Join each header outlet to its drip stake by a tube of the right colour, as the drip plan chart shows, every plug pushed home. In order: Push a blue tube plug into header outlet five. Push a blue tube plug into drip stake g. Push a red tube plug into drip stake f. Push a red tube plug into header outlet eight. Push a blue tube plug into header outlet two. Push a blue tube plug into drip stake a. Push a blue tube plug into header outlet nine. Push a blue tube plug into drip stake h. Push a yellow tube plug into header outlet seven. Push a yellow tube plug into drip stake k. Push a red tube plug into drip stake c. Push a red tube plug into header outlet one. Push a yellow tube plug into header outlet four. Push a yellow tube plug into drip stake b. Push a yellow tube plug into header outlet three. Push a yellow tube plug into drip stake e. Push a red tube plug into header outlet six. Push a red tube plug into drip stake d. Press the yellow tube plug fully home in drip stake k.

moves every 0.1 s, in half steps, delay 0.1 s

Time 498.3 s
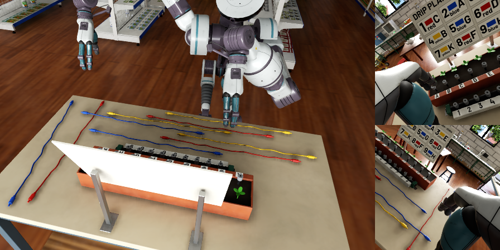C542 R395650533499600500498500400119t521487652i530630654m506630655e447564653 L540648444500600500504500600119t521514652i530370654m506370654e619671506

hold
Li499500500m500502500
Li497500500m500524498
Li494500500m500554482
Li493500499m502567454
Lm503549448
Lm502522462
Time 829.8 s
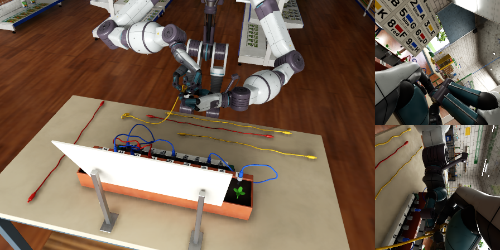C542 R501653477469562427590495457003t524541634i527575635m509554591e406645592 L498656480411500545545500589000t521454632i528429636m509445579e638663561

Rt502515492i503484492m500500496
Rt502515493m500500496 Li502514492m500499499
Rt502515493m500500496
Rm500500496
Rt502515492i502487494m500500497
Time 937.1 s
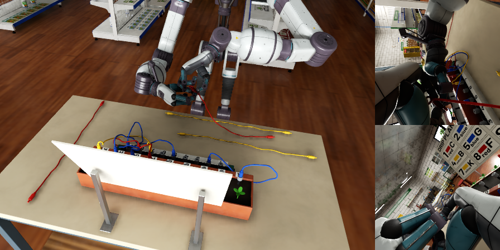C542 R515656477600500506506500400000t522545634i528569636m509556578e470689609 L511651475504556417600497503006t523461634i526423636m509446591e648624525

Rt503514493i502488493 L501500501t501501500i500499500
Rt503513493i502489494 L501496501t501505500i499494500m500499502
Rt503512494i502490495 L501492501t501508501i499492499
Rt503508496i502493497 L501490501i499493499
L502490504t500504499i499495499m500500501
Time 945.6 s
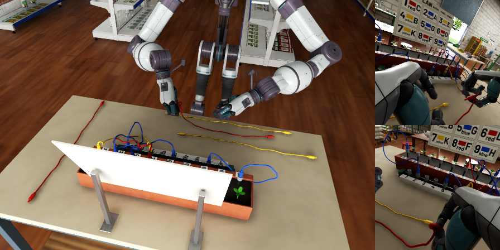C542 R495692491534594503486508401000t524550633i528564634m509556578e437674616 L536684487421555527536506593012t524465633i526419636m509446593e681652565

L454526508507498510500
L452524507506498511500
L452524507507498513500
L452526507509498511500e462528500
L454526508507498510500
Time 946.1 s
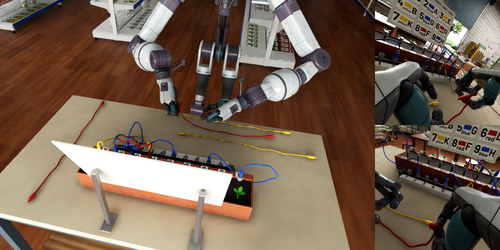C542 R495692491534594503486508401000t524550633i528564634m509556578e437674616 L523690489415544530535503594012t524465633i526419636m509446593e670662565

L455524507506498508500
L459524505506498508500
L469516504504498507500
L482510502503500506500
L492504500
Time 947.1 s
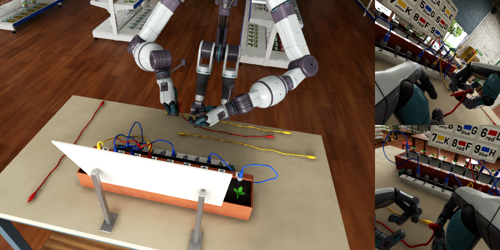C542 R495692491534594503486508401000t524550633i528564634m509556578e437674616 L510696491411534532534500594012t524465633i526419636m509446593e659670566

L483514509
L472522515
L466526518
L465522516
L468518514
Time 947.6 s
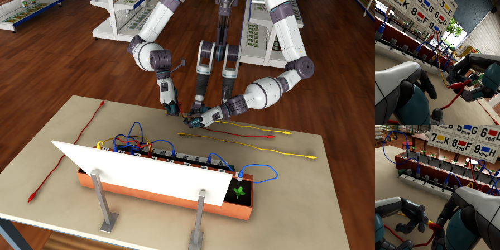C542 R495692491534594503486508401000t524550633i528564634m509556578e437674616 L504701494411534532534500594012t524465633i526419636m509446593e655672566

L473512511
L482508508
L492504503
hold
hold
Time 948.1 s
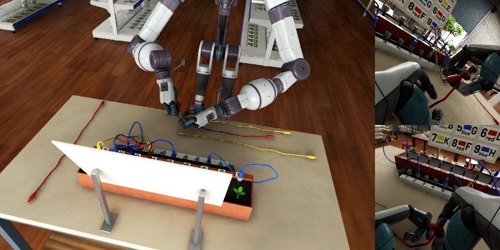C542 R495692491534594503486508401000t524550633i528564634m509556578e437674616 L499703496411534532534500594012t524465633i526419636m509446593e651675566

hold
Lt500496500i501504500
Lt500495500i501505500
Li501505500
Li500505500
Lt500499500i500505500
Lt500498500i500505500
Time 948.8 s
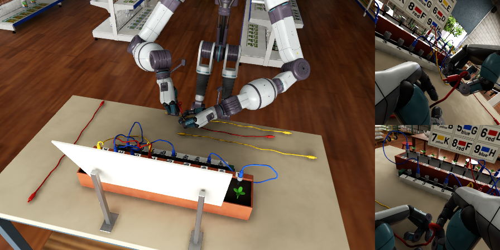C542 R495692491534594503486508401000t524550633i528564634m509556578e437674616 L499703496411534532534500594005t524460633i527425636m509446593e651675566

Lt500497500i501505500
Lt500496500i501505500
Lt500496500i501505500
Lt500496500i500504500
Lt500496500i500505499
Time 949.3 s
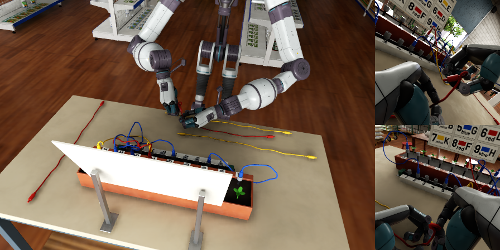C542 R495692491534594503486508401000t524550633i528564634m509556578e437674616 L499703496411534532534500594000t524456634i528432636m509446593e651675566

Lt500495499i501505498
Lt500498499i500501499
Lt500496497i501504497m500500499
Lt501493496i501508496m500501496
Lt501490495i502510494
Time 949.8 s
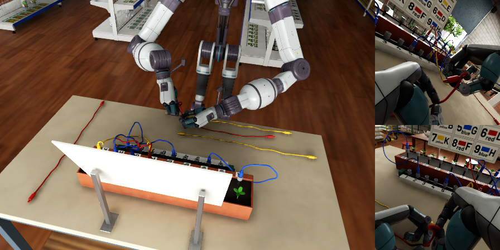C542 R495692491534594503486508401000t524550633i528564634m509556578e437674616 L499703496411534532534500594000t524455634i527433636m509446593e651675566

Lm500500496
Li502509495m500500496
Lt501491496m500500496
Lm500500496
Lm500500496
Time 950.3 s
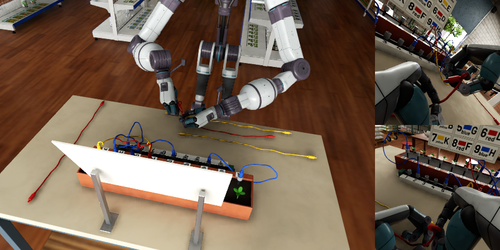C542 R495692491534594503486508401000t524550633i528564634m509556578e437674616 L499703496411534532534500594000t525455633i528434635m509446586e651675566

Lm500500496
Lm500500496
R497500500t502511494i502492495m500500502 Lm500499497
R490498502t501502498i500501499m500499507 Lm500499498
R479496502t500491501i498512501m500499511 Lm500498498
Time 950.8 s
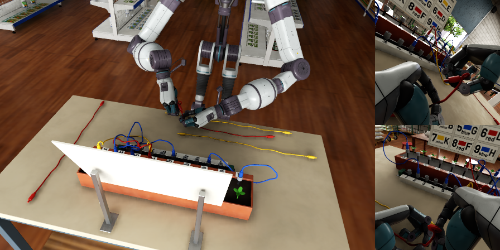C542 R495692491534594503486508401000t524550633i529564634m509556578e437674616 L499703496411534532534500594000t525455633i528434635m509446580e651675566

R465494502t500487502i497515502m499501509 Lm500499499
R460492501499496499500m499500508
R462490500497492497500t500494500i499506501m500500505
R469486498496484493500 Le504496493
R476482496491476489500 L499498499499504501500
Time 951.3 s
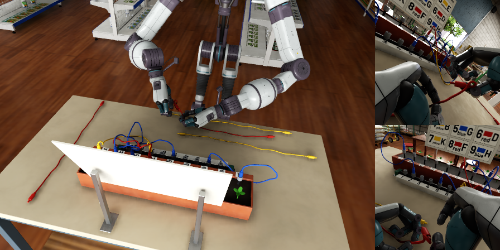C542 R487691491534594503489507401009t524538634i527579635m508555592e432672619 L499703496411534532534500594000t525455633i528434635m509444579e651675566

R480480492490470485500 L497496497494508503500
R484476490490468485500 L496492496492514506500
R484476490490466485500 L494492497490518507500
R486478492488466483500 L494492497487520507500
R486478492488466483500 L494490497486520509500
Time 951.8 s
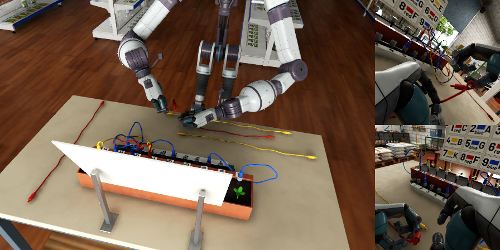C542 R482685490544590506517499401009t524537633i526579636m509555593e427667618 L498702496414533538542507590000t525455633i528434635m509444579e647677567

R487476490488466483500 L496490496488520510500
R487478490490466485500 L496490496488522510500
R488480492490466485500 L496490496488522510500
R496480493490466485500 L493490496488520510500
R507486498490466485500 L493490496487520507500
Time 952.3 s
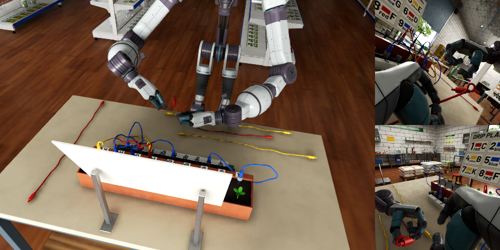C542 R479679488553584512546484413009t524537633i526579636m509555593e428665611 L497699495419532550557522579000t525455633i528434635m509444579e635682569

R520490502490466485500 L494490497487522507500
R533492506490466485500 L496490496487520507500
R540494508491466486500 L493490496489520509500
R541496509491466486500 L493490496487522507500e464482466
R538496509490466488500 L493488496487522507500e465478464
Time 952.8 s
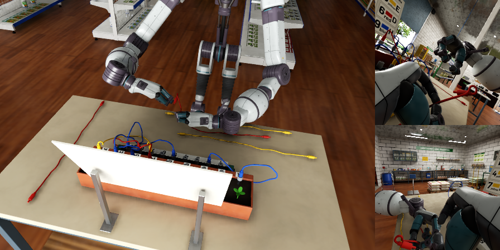C542 R485676489559578522567468433009t524537633i526579636m509555593e434665601 L496697495427532560568535564000t525455633i528434635m509444579e625681563

R537496508490468488500 L496490496487520507500
R533496506493474487500 L494490497487520507500
R523498505496480490500 L494490497487520507500
R513500504498488496500 L494490497492516506500
L496494499494512503500
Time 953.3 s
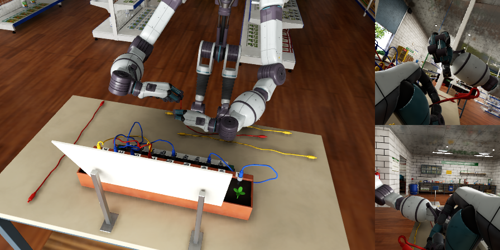C542 R494674492561573531577455455009t524537633i526579636m509555593e442665592 L495694495437535569575547545000t525455633i528434635m509444579e616676555

L497498500496508502500
R501498501500500500500
hold
hold
hold
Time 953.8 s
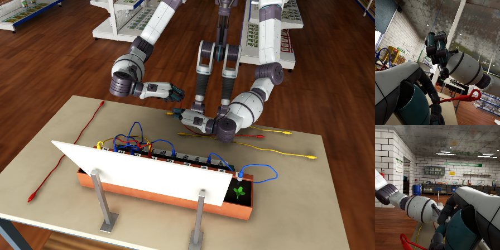C542 R495674492560573532578455457009t524537633i526579636m509555593e443665592 L494693495440536572577550539000t525455633i528434635m509444579e612674552

hold
hold
hold
hold
hold
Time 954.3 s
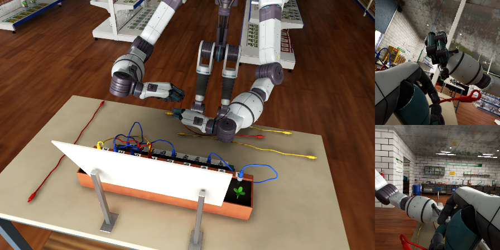C542 R495674492560573532578455457009t524537633i526579636m509555593e443665592 L494693495440536572577550539000t525455633i528434635m509444579e612674552

hold
hold
hold
hold
hold
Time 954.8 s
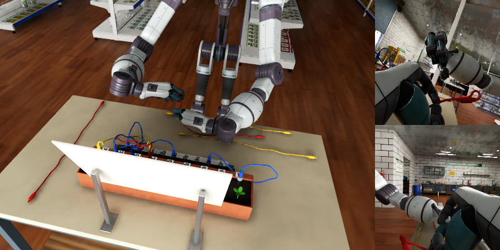C542 R495674492560573532578455457009t524537633i526579636m509555593e443665592 L494693495440536572577550539000t525455633i528434635m509444579e612674552

hold
hold
hold
hold
hold
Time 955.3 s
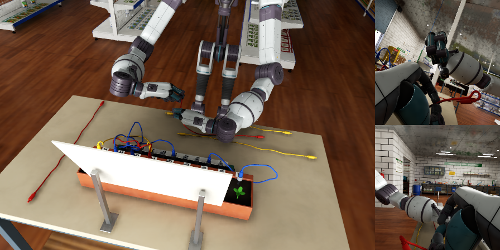C542 R495674492560573532578455457009t524537633i526579636m509555593e443665592 L494693495440536572577550539000t525455633i528434635m509444579e612674552

hold
hold
hold
hold
hold
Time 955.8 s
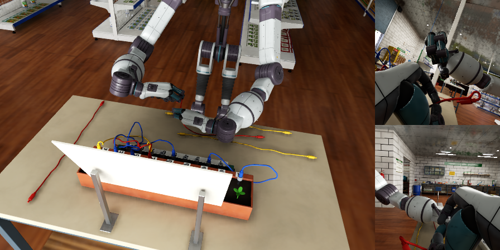C542 R495674492560573532578455457009t524537633i526579636m509555593e443665592 L494693495440536572577550539000t525455633i528434635m509444579e612674552

hold
hold
hold
hold
hold
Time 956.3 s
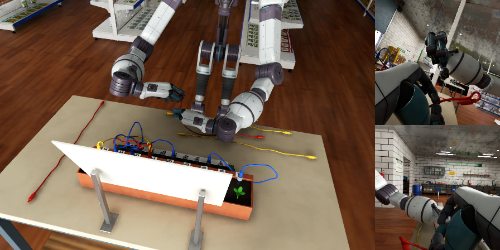C542 R495674492560573532578455457009t524537633i526579636m509555593e443665592 L494693495440536572577550539000t525455633i528434635m509444579e612674552

hold
hold
hold
hold
hold
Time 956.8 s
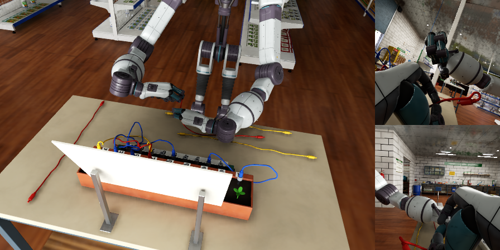C542 R495674492560573532578455457009t524537633i526579636m509555593e443665592 L494693495440536572577550539000t525455633i528434635m509444579e612674552

hold
hold
hold
hold
hold
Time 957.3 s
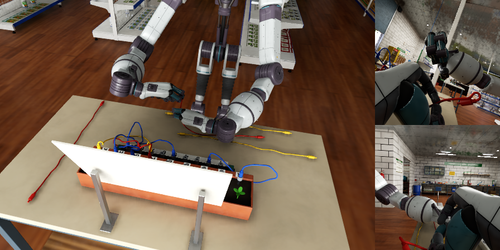C542 R495674492560573532578455457009t524537633i526579636m509555593e443665592 L494693495440536572577550539000t525455633i528434635m509444579e612674552

hold
R497500503499504499500
R493502507497510497500
R488504516496518493500 L500500500
R482504522494526492500
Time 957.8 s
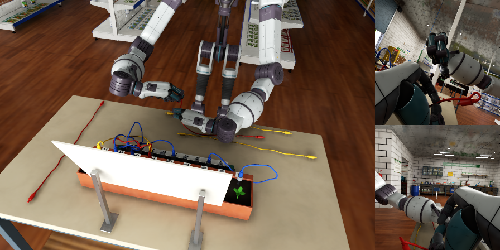C542 R494675492562573530576454455009t524537633i526579636m509555593e442666594 L494693494440536572577550539000t525455633i528434635m509444579e612674552

R479504525493530490500
R479504527493532487500
R479506527491532486500
R481508526490532488500
R485508527491532489500
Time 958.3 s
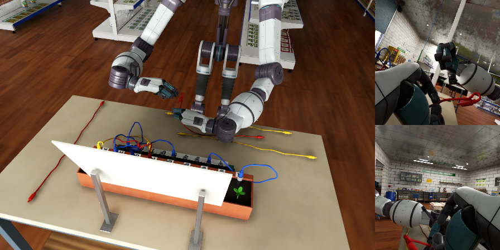C542 R490675498573567507557444440009t524537633i526579636m509555593e440677615 L494693494440536572577550539000t525455633i528434635m509444579e612674552

R489510529493532487500
R496512527493532487500
R503516525493532487500
R510518524491532489500
R513520524490532488500
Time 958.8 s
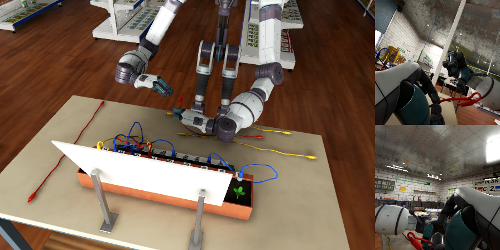C542 R488678504578559479531435431009t524537633i526579636m509555593e447687639 L494693494440536572577550539000t525455633i528434635m509444579e612674552

R516522524490534488500e569536582
R516522524493534487500e574532579
R515520522493530487500
R513516521493528490500
R510516515494522494500
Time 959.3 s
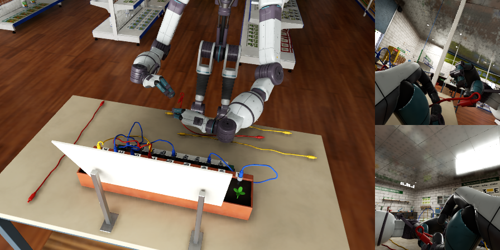C542 R491682509574548452503427431009t524537633i526579636m509555593e465696659 L494693495440536571577550539000t525455633i528434635m509444579e612674552

R507510510496514496500
R503504503
hold
hold
hold
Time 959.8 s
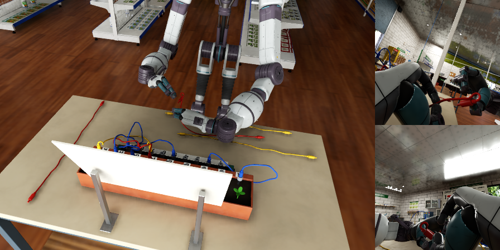C542 R492684511569544443493425434009t524537633i526579636m509555593e475698666 L494693494440536572577550539000t525455633i528434635m509444579e612674552

hold
R506504500503502500500
R511508497504506501500
R517512491504508501500
R520512488504508501500
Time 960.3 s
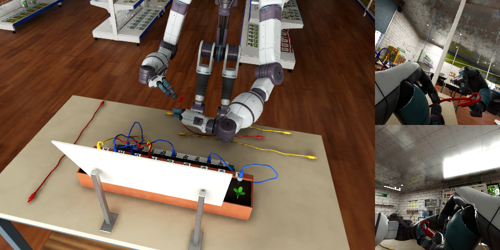C542 R493685510568545442492426433009t524537633i526579636m509555593e476698666 L494693494440536572577550539000t525455633i528434635m509444579e612674552

R520514488
R517512488501502501500
R512508490
R508506491
hold
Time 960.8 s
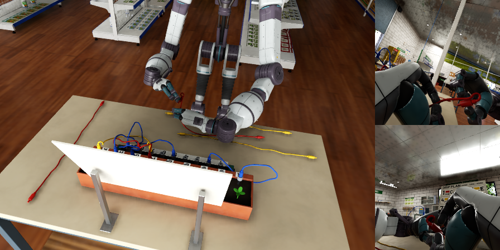C542 R498688507565547441490428431009t524537633i526579636m509555593e478699665 L494693494440536572577550539000t525455633i528434635m509444579e612674552

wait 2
R500500500
Rt500503500i500498500
Rt500506500i500495500
Ri500495500
Ri501495500
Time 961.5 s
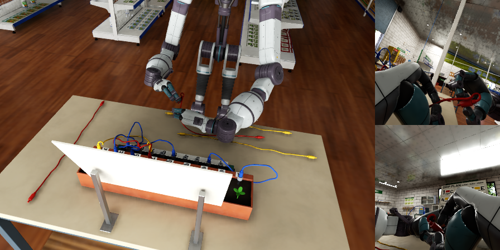C542 R498689506565547441490428431006t524540633i526577636m509555593e479699665 L494693494440536572577550539000t525455633i528434635m509444579e612674552

Rt500502500i501495500
Rt500502500i501495500
Rt500498499i500499499
Rt501503497i501496497m500500498
Rt501509495i501491494m500499496
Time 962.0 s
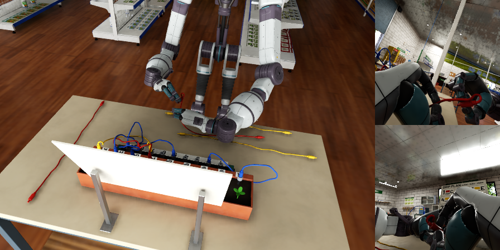C542 R498689506565547441490428431000t524543634i527572636m509555593e479699665 L494693494440536572577550539000t525455633i528434635m509444579e612674552

Rt502513494i502489494
Rm500500496
Rt501512495i502488494m500500496
Rm500500496
Rt502512495m500500496
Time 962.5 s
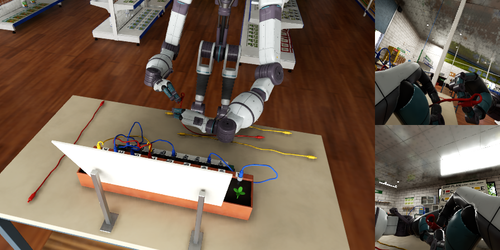C542 R498689506565547441490428431000t524544632i527570635m509554587e479699665 L494693494440536572577550539000t525455633i528434635m509444579e612674552

Rm500500496
hold
Rm500500496
R496500502504502501500 L500500500500496497500
R492500506507502504500 L501500501500492494500
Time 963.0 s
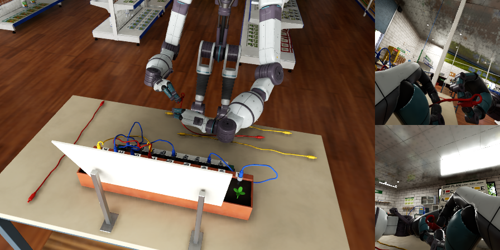C542 R498689506565547441490428431000t524544632i527570635m509554582e479699665 L494693494440536572577550539000t525455633i528434635m509444579e612674552

R488498510510504507500m500502498 L504502501500490492500
R486500509512504508500 L504502501500488489500
R483500509514506508500 L504502501501484487500
R482500510516506510500 L504504501501482487500
R479502510516506510500 L506502500500482486500
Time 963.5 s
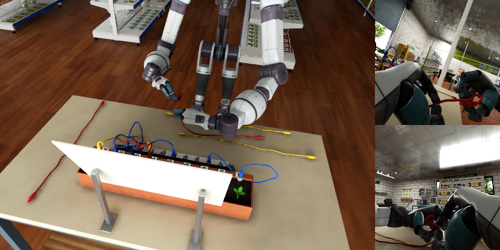C542 R494689508560556444491434425000t524545632i527570635m509556578e471697668 L494694495437541566577543547000t525455633i528434635m509444579e620676555

R478502509517506511500 L504500501500482486500e550494506
R476504508519506512500 L504504501500480483500
R475504503520508514500 L506506500501478482500
R473506502522508512500 L506504500501478482500
R472504501522508512500 L506504503501478482500
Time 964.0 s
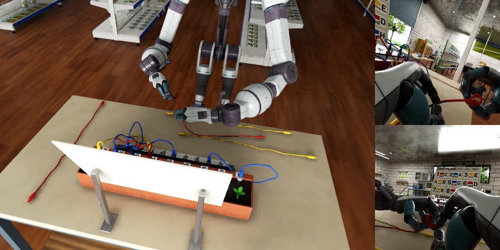C542 R488691511550571451492447416000t524545632i527570635m509556578e467695668 L495695494433551554573531561000t525455633i528434635m509444579e633674557

R470506499522508515500 L506502500500478480500
R470508496522508515500 L507504501500478480500
R472508492522508515500 L506502500500476480500
R473508491523508514500 L506504503500476480500
R474510489523510514500 L504502501500478480500
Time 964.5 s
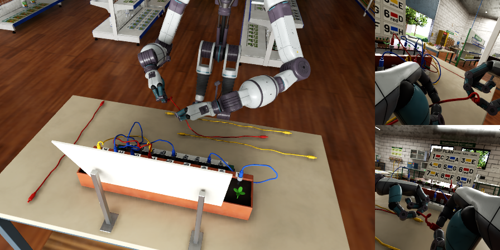C542 R479693511538585463491463407000t524545632i527570635m509556578e466696661 L497697494434563541563518575000t525455633i528434635m509444579e645667553

R476510485520510514500 L504502501500478480500
R478510485520508514500 L503502503500478483500
R480510484520508514500 L504502501500478483500
R481510482520506514500 L504502501501480482500
R484512479519506512500 L503500500500480483500
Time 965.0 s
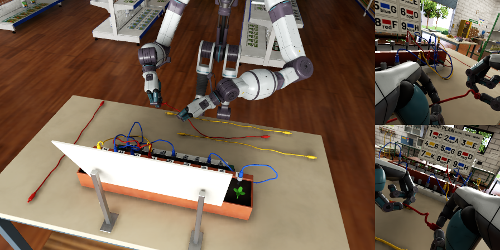C542 R473697508524594478486480403000t524545632i527570635m509556578e463695650 L498698494438573528549509587000t525455633i528434635m509444579e647668555

R485510481517506511500 L503502500500482483500
R490510482516506510500 L503502503498484484500
R491508480516506510500e502496455 L503502503500486486500
R494510483514506508500 L503502503501486487500
R495508485512504508500 L501500499500488489500
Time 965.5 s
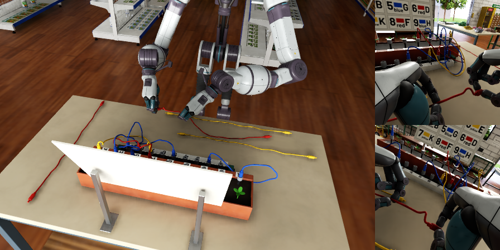C542 R469700503515599492482494402000t524545632i527570635m509556578e461693637 L499699494445581519535502594000t524454633i528434635m509444579e643672558

R495504487509504505500 L501500499500492492500
R497502492504502504500 L501500501500496494500
L501500501
hold
hold
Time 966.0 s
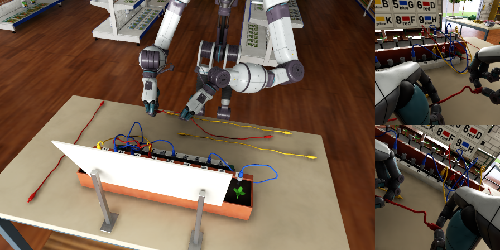C542 R468701500510599498480500402000t524545632i527570635m509556578e461692632 L500699494449585515529500596000t524454633i528434635m509444579e640673558

hold
hold
hold
hold
hold
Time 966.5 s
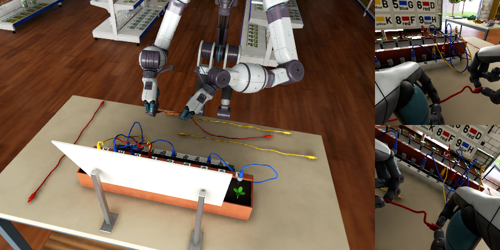C542 R468701500510599498480500402000t524545632i527570635m509556578e461692632 L500699494449585515529500596000t524454633i528434635m509444579e640673558

hold
hold
hold
hold
hold
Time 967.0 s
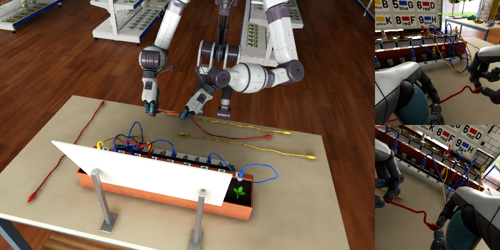C542 R468701500510599498480500402000t524545632i527570635m509556578e461692632 L500699494449585515529500596000t524454633i528434635m509444579e640673558

hold
hold
hold
hold
hold
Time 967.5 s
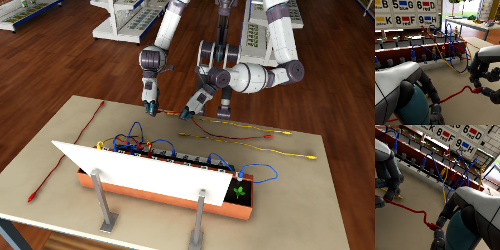C542 R468701500510599498480500402000t524545632i527570635m509556578e461692632 L500699494449585515529500596000t525454633i528434635m509444579e640673558

hold
hold
R499500501
R496500502
R493502502
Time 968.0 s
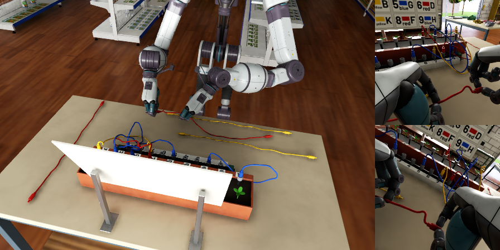C542 R468701501510599498480500402000t524545632i527570635m509556578e461692632 L500699494449585515529500596000t525454633i528434635m509444579e640673558

R492502500
R492500500
R490500502
R492500503
R492502503
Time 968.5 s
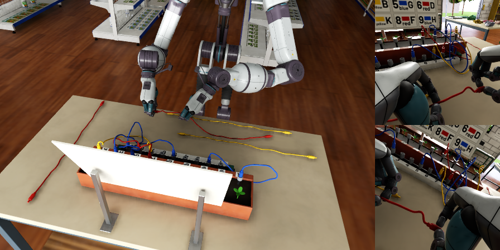C542 R466701501510600498480500402000t524545632i527570635m509556578e460692632 L500699494449585515529500596000t525454633i528434635m509444579e640673558

R492500500
R492500500
R492500500
hold
R500500500 L500500500
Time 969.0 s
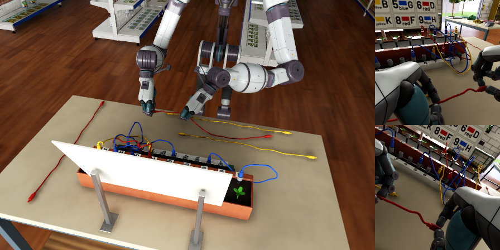C542 R464701501510599498480500402000t524545632i527570635m509556578e459692633 L500699494449585515529500596000t525454633i528434636m509444579e640673558

hold
hold
hold
hold
hold
